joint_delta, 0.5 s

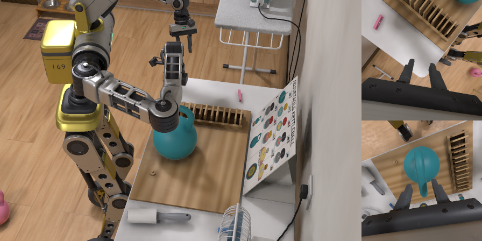R joints 88 39 -83 126 -89 95 -75, 331 -108 1022, 1 0 -100, 31 95 0, 46. L joints 53 79 -63 113 96 -68 -48, 384 297 941, 9 -36 -93, -97 -23 0, 36. Torso joints 456. Base. Camera 307 -1465 2204, 2 72 -69, 100 -3 0

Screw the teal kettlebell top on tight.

R479503486502475485530500 B500500500
